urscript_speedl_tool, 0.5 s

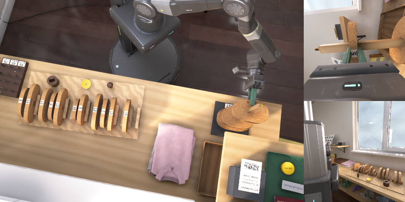R 448 1183 249, -19 0 -98, 0 100 0, 20. Base. Camera 1478, 1 98 21, 100 -1 0

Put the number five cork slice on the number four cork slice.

speedl(in_tool([0.001, 0.204, 0.000, 0.00, 0.00, 0.00]), a=5)
rq_move(255)
set_base([0.000, 0.000, 0.000])
